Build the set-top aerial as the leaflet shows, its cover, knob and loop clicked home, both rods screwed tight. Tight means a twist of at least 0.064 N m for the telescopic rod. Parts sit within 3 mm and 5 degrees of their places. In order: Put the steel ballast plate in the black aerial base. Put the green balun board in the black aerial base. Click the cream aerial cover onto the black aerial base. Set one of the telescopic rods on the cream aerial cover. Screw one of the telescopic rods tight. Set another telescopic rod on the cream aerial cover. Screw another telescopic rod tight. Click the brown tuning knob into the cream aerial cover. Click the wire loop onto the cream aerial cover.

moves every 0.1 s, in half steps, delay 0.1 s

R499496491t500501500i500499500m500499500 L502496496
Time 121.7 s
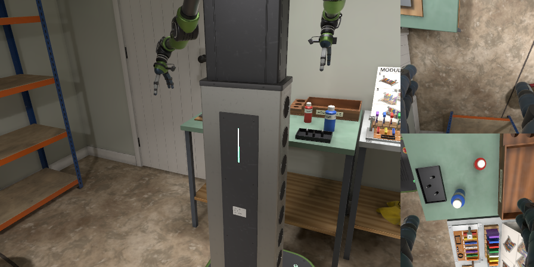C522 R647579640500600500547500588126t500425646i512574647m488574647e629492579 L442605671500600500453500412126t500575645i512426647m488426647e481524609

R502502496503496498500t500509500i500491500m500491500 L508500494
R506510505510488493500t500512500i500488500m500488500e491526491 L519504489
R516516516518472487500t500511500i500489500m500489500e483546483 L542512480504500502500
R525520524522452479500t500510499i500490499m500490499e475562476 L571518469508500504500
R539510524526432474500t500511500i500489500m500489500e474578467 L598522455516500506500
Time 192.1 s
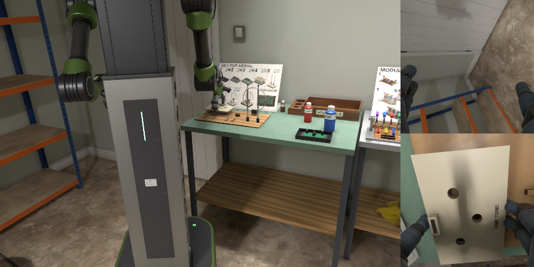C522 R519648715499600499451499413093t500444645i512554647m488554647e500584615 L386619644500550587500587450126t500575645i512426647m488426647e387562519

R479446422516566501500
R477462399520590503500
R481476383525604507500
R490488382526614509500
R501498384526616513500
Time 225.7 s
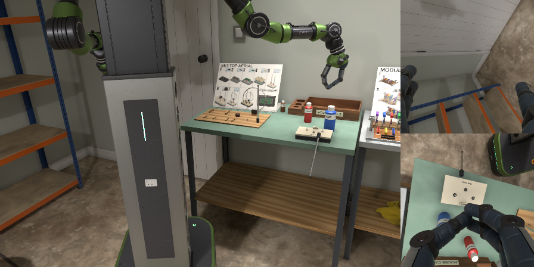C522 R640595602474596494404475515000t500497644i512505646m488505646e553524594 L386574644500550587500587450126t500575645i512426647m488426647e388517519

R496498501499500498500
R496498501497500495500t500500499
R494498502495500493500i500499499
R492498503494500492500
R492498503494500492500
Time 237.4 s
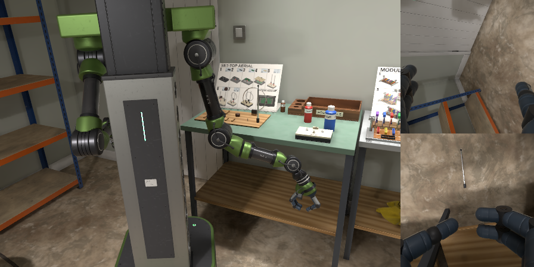C522 R606728554498600501415498552020t500481630i512518630m488518631e514640581 L386671644500550587500587450126t500575645i512426647m488426647e387615519

hold
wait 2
R498506501e500506500 L500506500e500506500
R498512501e500514500 L500514500e500514500
R498522501e500524500 L500524500e500522500
R500528500e500532500 L498530501e500530500
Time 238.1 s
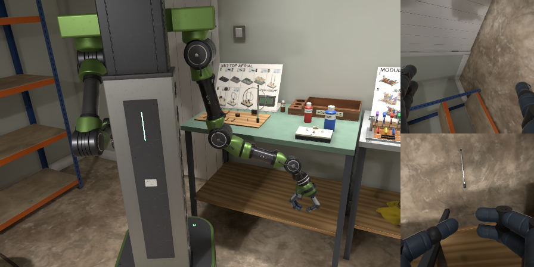C522 R606729554498600501415498552020t500481630i512518630m488518631e514640580 L386672644500550587500587450126t500575645i512426647m488426647e387616519

R500536500e500538500 L498538501e500538500
R500544500e500546500 L498546501e500546500
R499552498e502550499 L498554501e500552500
R499560498e504552499 L500562500e501554502
R500562500e504552499 L500564500e501554502
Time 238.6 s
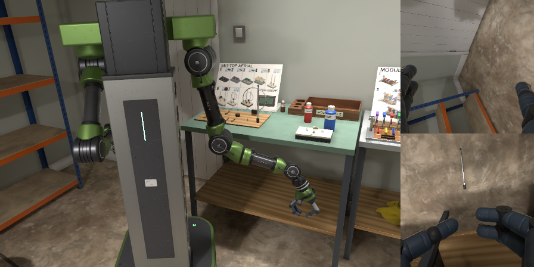C522 R606737554498600501415498552020t500481630i512518630m488518631e514648580 L386681644500550587500587450126t500575645i512426647m488426647e387624519

R498560501e504552499 L499562498e500554500
R498554501e500554500 L498556501e500554500
R498554501e500554500 L498556501e500554500
R500550500e500554500 L498552501e500554500
R500552500e500554500 L500552500e500554500
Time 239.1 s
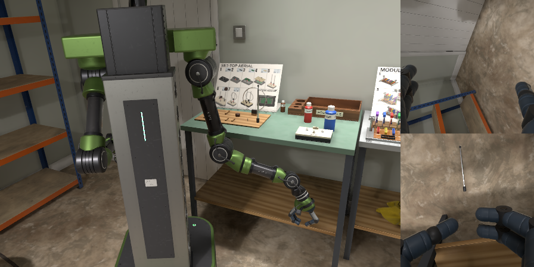C522 R606750554498600501415498552020t500481630i512518630m488518631e514659580 L386693644500550587500587450126t500575645i512426647m488426647e387635519

R500552500e500554500 L500554500e500554500
R500554500e500554500 L500556500e500554500
R498552501e500554500 L498554501e502554499
R500550500e500554500 L498552501e502554499
R498552501e500554500 L498554501e502554499
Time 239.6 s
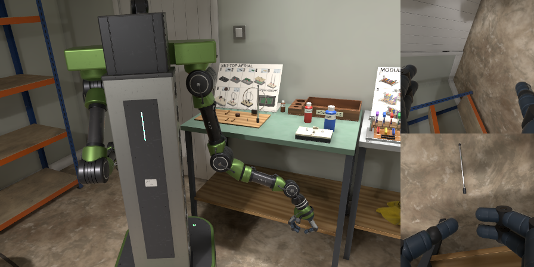C522 R606761554498600501415498552020t500481630i512518630m488518631e514671580 L386704644500550587500587450126t500575645i512426647m488426647e387646519

R500554500e500554500 L499554498e500554500
R500556500e502554499 L499558498e500554500
R500554500e500554500 L500556500e500554500
R500552500e500554500 L498554501e500554500
R500550500e498554501 L498552501e500554500
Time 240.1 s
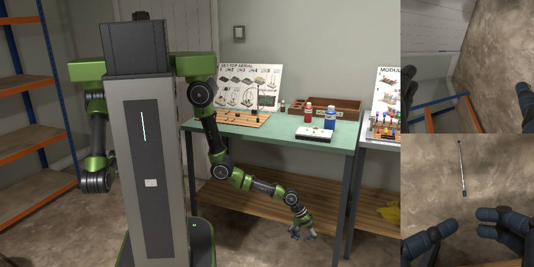C522 R606773554498600501415498552020t500481630i512518630m488518631e515682580 L386716643500550587500587450126t500575645i512426647m488426647e387657519

R498554501e500554500 L498554501e500554500
R498554501e500554500 L500554500e500554500
R498552501e500554500 L500554500e500554500
R500550500e500554500 L500552500e500554500
R500552500e500554500 L500554500e500554500
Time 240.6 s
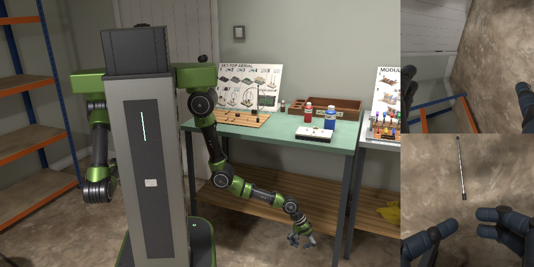C522 R606784554498600501415498552020t500481630i512518630m488518631e514693580 L386727644500550587500587450126t500575645i512426647m488426647e387669519

R500552500e500554500 L500554500e500554500
R500554500e500554500 L500556500e500554500
R500550500e500554500 L498552501e500554500
R500552500e500554500 L498554501e500554500
R500552500e500554500 L498554501e500554500
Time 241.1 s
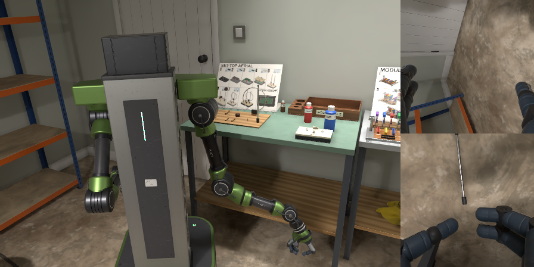C522 R606795554498600501415498552020t500481630i512518630m488518631e515704580 L386738644500550587500587450126t500575645i512426647m488426647e387680519

R499552498e500554500 L500554500e500554500
R500554500e500554500 L500556500e500554500
R500552500e500554500 L500554500e500554500
R498552501e500554500 L500554500e502554499
R500550500e498554501 L500552500e502552499
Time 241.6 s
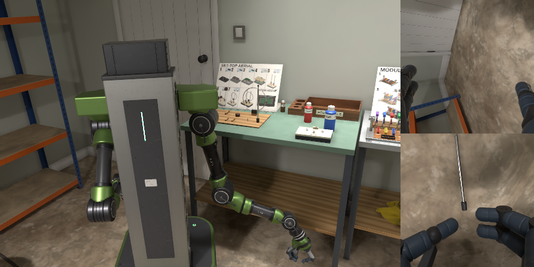C522 R606806554498600501415498552020t500481630i512518630m488518631e515716580 L386750644500550587500587450126t500575645i512426647m488426647e387691519

R498552501e500554500 L499552498e502552499
R500552500e500554500 L499554498e500554500
R500554500e500554500 L498554501e500554500
R500550500e500554500 L498552501e500554500
R500546500e497554500 L498546501e500552500
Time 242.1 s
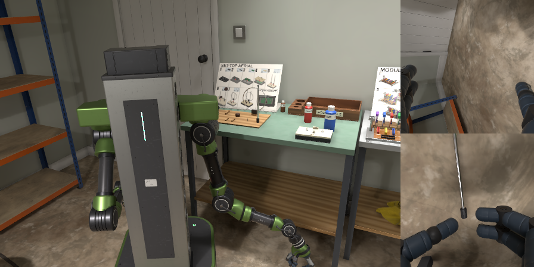C522 R606817554498600501415498552020t500481630i512518630m488518631e514727580 L386761643500550587500587450126t500575645i512426647m488426647e387702519

R500538500e494552502 L500540500e500550497
R500530500e496542501 L500532500e499538498
R500520500e497528500 L500522500e500526500
L500512500
hold
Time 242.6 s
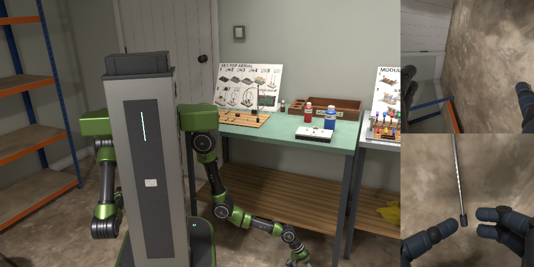C522 R606825554498600501415498552020t500481630i512518630m488518631e514737580 L385768644500550587500587450126t500575645i512426647m488426647e387712519

hold
R500510497
R501520494
R501534492
R503542490
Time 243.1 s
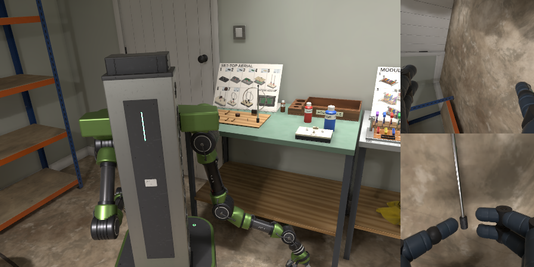C522 R606827554498600501415498552020t500481630i512518630m488518631e514737580 L386769644500550587500587450126t500575645i512426647m488426647e387712519

R505548489
R503548490
R503542490
R503534493
R503520493
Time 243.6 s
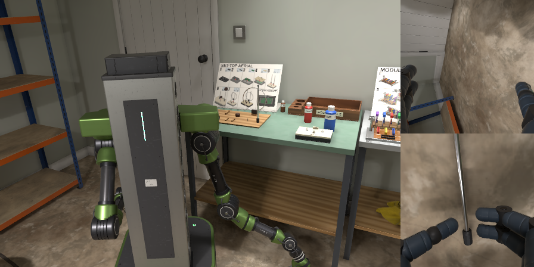C522 R606836552498600501415498552020t500481630i512518630m488518631e521735578 L386769644500550587500587450126t500575645i512426647m488426647e387712519

R500510497
hold
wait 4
R501500502
hold
hold
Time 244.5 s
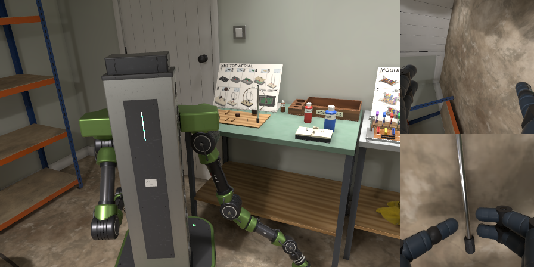C522 R607839551498600501415498552020t500481630i512518630m488518631e524735577 L386769644500550587500587450126t500575645i512426647m488426647e387712519

hold
R499506498501500502500
R499514498
R500520497
R499522498502500499500
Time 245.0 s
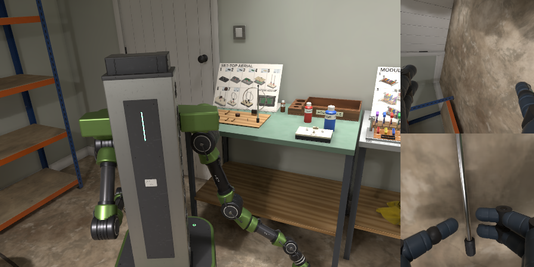C522 R607841551497600501415497552020t500481630i512518630m488518631e525734577 L386769644500550587500587450126t500575645i512426647m488426647e387712519

R502520499
R500518500
hold
hold
R498502501
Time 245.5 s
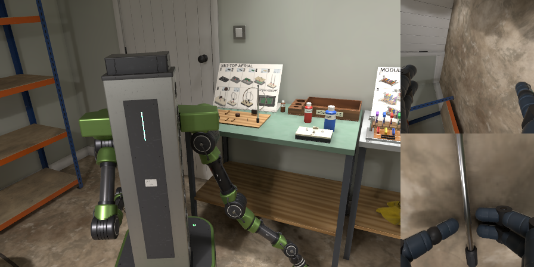C522 R607844551498600502415497552019t500482629i512518630m488518631e529732576 L386769644500550587500587450126t500575645i512426647m488426647e387712519

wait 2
Rt500504501i500496501m500495500
hold
Rt500504500i500495500m500495500
Rt500505500i500494500m500495500
Rt500505500i500494500m500495500
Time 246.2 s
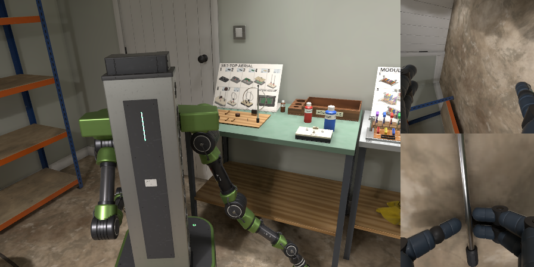C522 R607844551498600502415498552011t500485629i512514631m488513631e530732576 L386769644500550587500587450126t500575645i512426647m488426647e387712519

Rt500505500i500495500m500495500
Rt500505500i500494500m500495500
Rt500501499i500498499m500499499
Rt500504497i500497497m500497497
Rt500507495i500495496m500495496
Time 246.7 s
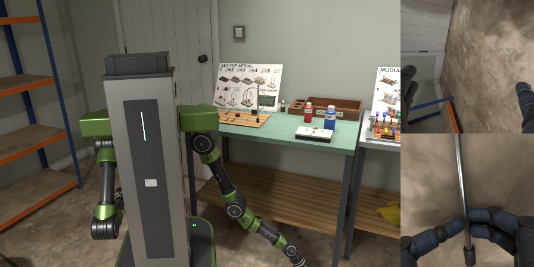C522 R607844551498600502415498552004t500488630i512509632m488509631e530732576 L386769644500550587500587450126t500575645i512426647m488426647e387712519

Rt500508495i500494496
hold
hold
R500492500
R500484500t500506497
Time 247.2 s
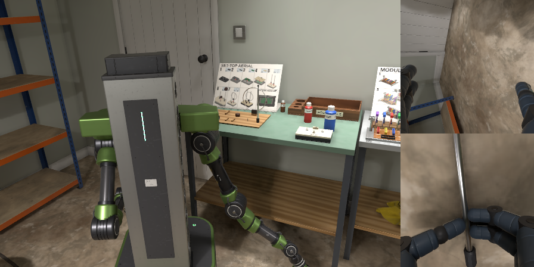C522 R607845551498600502415497552002t500489628i512509630m488509630e530732576 L386769644500550587500587450126t500575645i512426647m488426647e387712519

R500474500
R502464499
R500460500
R500458500
R500464500
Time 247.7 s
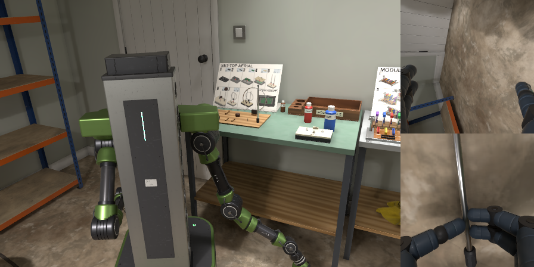C522 R607839551498600502415497552002t500489628i512509630m488509630e524734577 L386769644500550587500587450126t500575645i512426647m488426647e387712519

R500468500
R500480500
hold
hold
hold
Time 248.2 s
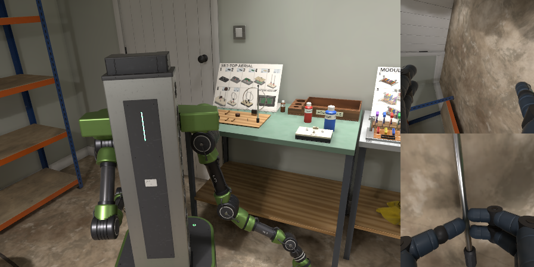C522 R607834551498600502415497552002t500489628i512509630m488509630e520736578 L386769644500550587500587450126t500575645i512426647m488426647e387712519

R500498500
R500494500 L498496501
R500486500e500488500 L498488501e503488500
R500476500e500478500 L500478500e500478500
R500464500e502464499 L500468500e500464500
R500456500e502456499 L500458500e500456500
R500446500e498450501 L500448500e500450500
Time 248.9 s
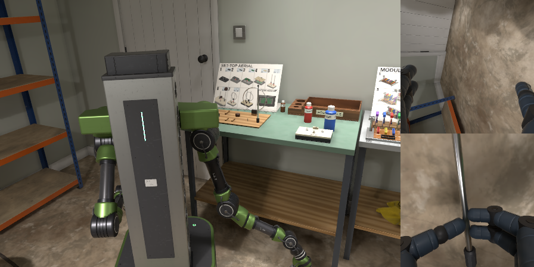C522 R607830551498600502415497552002t500489628i512509630m488509630e520733578 L386765644500550587500587450126t500575645i512426647m488426647e387709519

R500436500e494448502 L500438500e500446500
R500434500e494448502 L500436500e499444498
R498438501e496446501 L498440501e502444499
R498440501e498446501 L498444501e502444499
R500442500e500444500 L498446501e502444499
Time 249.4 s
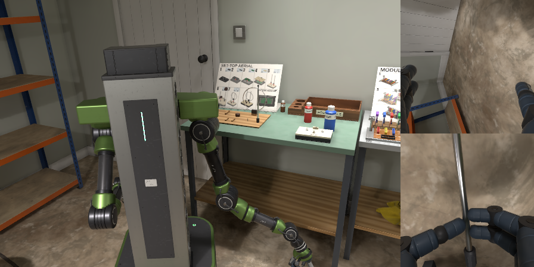C522 R607818551498600502415497552002t500489628i512509630m488509630e519722578 L386752644500550587500587450126t500575645i512426647m488426647e387698519

R500442500e500444500 L500444500e500444500
R500444500e502444499 L500444500e500444500
R500442500e500444500 L500444500e499444498
R500444500e502444499 L500446500e500444500
R500442500e500444500 L500446500e500444500
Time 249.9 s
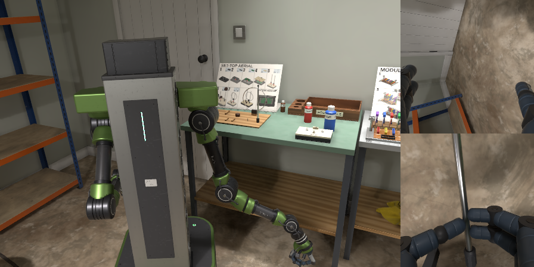C522 R607806551498600502415497552002t500489628i512509630m488509630e519710578 L386741644500550587500587450126t500575645i512426647m488426647e387687519

R500446500e502444499 L500448500e500444500
R500442500e500446500 L500444500e500444500
R500444500e502446499 L498446501e502446499
R500442500e500446500 L497444500e502446499
R498446501e500446500 L498448501e502446499
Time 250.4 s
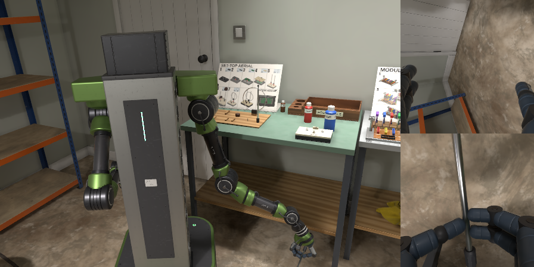C522 R607794551498600502415497552002t500489628i512509630m488509630e519699578 L386729644500550587500587450126t500575645i512426647m488426647e387675519

R500444500e500446500 L500446500e500446500
R498444501e500446500 L500446500e500446500
R500444500e500446500 L500446500e500446500
R500444500e500446500 L498446501e500446500
R500446500e502446499 L498448501e500446500
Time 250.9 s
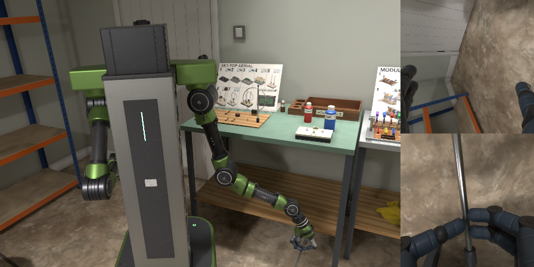C522 R607783551498600502415497552002t500489628i512509630m488509630e519688578 L386718644500550587500587450126t500575645i512426647m488426647e387664519

R500444500e502446499 L498446501e500446500
R497446500e500446500 L500448500e500446500
R499444498e500446500 L500446500e500446500
R497446500e502446499 L500448500e500446500
R500446500e503444500 L497448500e500446500
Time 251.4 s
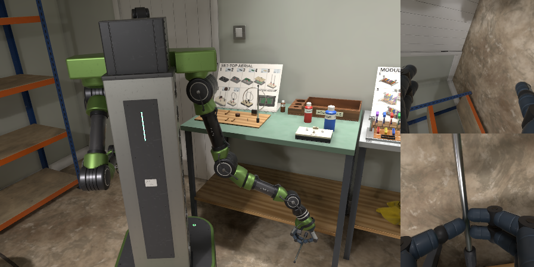C522 R607772551498600502415497552002t500489628i512509630m488509630e519676578 L386707644500550587500587450126t500575645i512426647m488426647e387653519

R500450500m500494497e504444499 L497452500e500446500
R500456500e509444499 L498458501e501448502
R500464500e509454499 L500466500e501456502
R498476501e504468499 L500478500e500470500
L500488500
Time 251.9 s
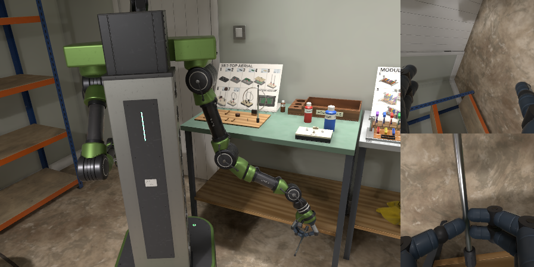C522 R607763551498600502415497552002t500489628i512509630m488509630e520665578 L386698644500550587500587450126t500575645i512426647m488426647e387642519

hold
hold
R500496500 L498498501
hold
hold
hold
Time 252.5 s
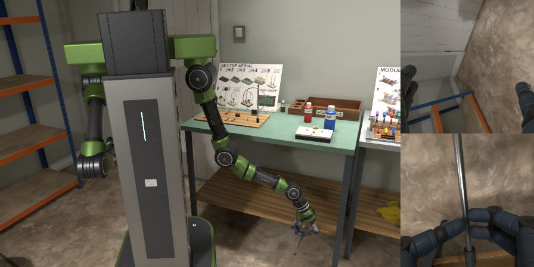C522 R607762551498600502415497552002t500489628i512509630m488509630e520663578 L386697644500550587500587450126t500575645i512426647m488426647e387640519

R500496500 L498498501
R500490500e500492500 L498492501e500492500
R500480500e500482500 L500482500e500482500
R498468501e500470500 L500470500e500470500
R498458501e500460500 L499460498e500460500
R498448501e500452500 L497450500e502452499
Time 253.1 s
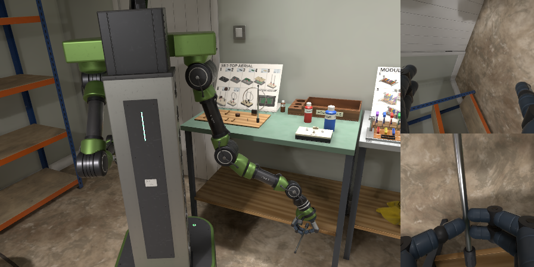C522 R607758551498600502415497552002t500489628i512509630m488509630e520661578 L386693644500550587500587450126t500575645i512426647m488426647e387638519

R500440500e498448501 L497442500e502446499
R500432500e494448502 L498434501e502444499
R500436500e496448501 L500438500e499444498
R498440501e498448501 L500442500e499446498
R498444501e500446500 L500448500e500446500
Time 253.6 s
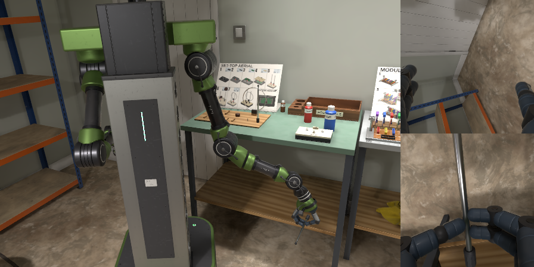C522 R607746551498600502415497552002t500489628i512509630m488509630e519650578 L386681644500550587500587450126t500575645i512426647m488426647e387627519

R498444501e500446500 L498446501e500446500
R500444500e500446500 L498446501e500446500
R500446500e502446499 L498448501e500446500
R500444500e502446499 L498446501e500446500
R499442498e500446500 L498444501e500446500
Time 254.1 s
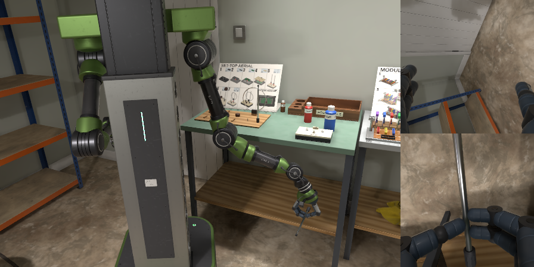C522 R607735551498600502415497552002t500489628i512509630m488509630e519639578 L386670644500550587500587450126t500575645i512426647m488426647e387615519

R500442500e500446500 L498444501e500446500
R497446500e502446499 L498448501e500446500
R498446501e500444500 L500446500e500444500
R498442501e500444500 L500444500e500444500
R500442500e502444499 L500446500e500444500
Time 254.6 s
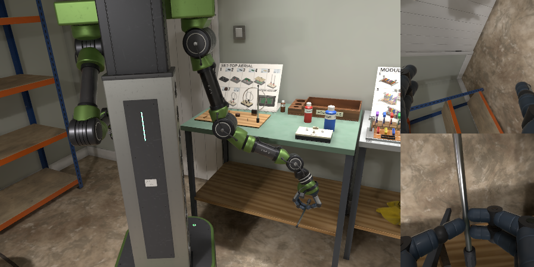C522 R607723551498600502415497552002t500489628i512509630m488509630e519628578 L386658644500550587500587450126t500575645i512426647m488426647e387604519

R500442500e500444500 L497446500e500444500
R500444500t500505498e500444500 L497446500e500444500
R500442500e500446500 L498444501e502444499
R498444501e500446500 L498444501e500446500
R498444501e500446500 L498446501e500446500
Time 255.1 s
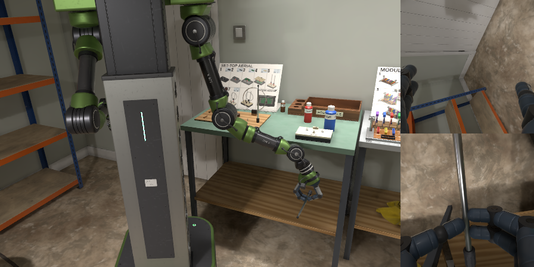C522 R607711551498600502415497552002t500489629i512509630m488508630e519616578 L386646644500550587500587450126t500575645i512426647m488426647e387592519

R498446501e502446499 L498448501e500446500
R498446501e502446499 L498448501e500446500
R500444500e502446499 L498446501e500446500
R500444500e500446500 L500446500e500446500
R500444500e500446500 L500446500e500446500
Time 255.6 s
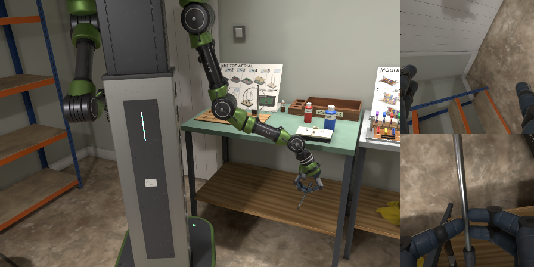C522 R607700551498600502415497552002t500489629i512509630m488508630e519605578 L386635644500550587500587450126t500575645i512426647m488426647e387581519

R497446500e502446499 L499450498e500446500
R497452500e504444499 L497454500e500446500
R498460501e509446499 L497462500e501450502
R500470500e509460499 L498472501e501464502
Rt500507497e504478499 L498484501
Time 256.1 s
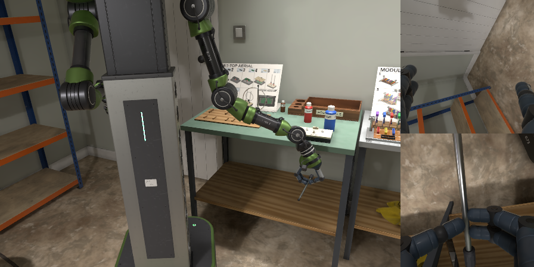C522 R607690551498600502415497552002t500489629i512509630m488508630e520593578 L386625643500550587500587450126t500575645i512426647m488426647e387570519

hold
hold
R500494500
R505488504499498496500
R512476506497494490500
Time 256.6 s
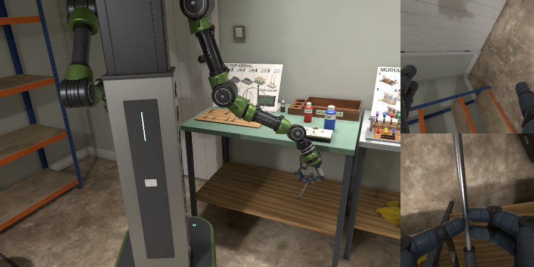C522 R607689551498600502415497552002t500489629i512509630m488509630e520591578 L386624644500550587500587450126t500575645i512426647m488426647e387567519

R521452512495490476500
R527428518493488466500
R531404522493486459500
R530390525492486454500
R525382529495486455500
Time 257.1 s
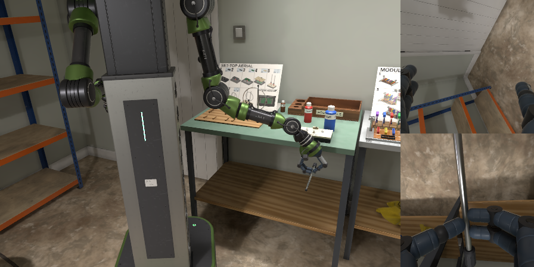C522 R613677554517598499412516545002t500489629i512509630m488509630e511593581 L386624644500550587500587450126t500575645i512426647m488426647e387567519

R522378531497488453500
R515376536500490456500
R511376536504492458500
R506378540508494460500
R504380544513494459500
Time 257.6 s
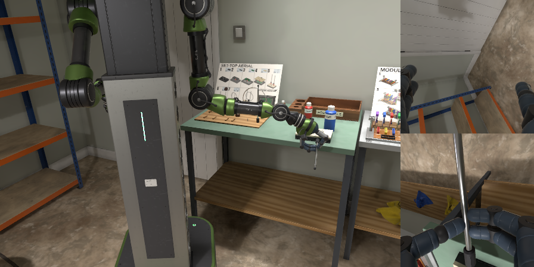C522 R617651560547588500419544539002t500489629i512509630m488509630e495594585 L386624644500550587500587450126t500575645i512426647m488426647e387567519

R501384550519494462500
R498386556525496463500
R498392563537496466500
R499398572549496468500
R502410579565496471500
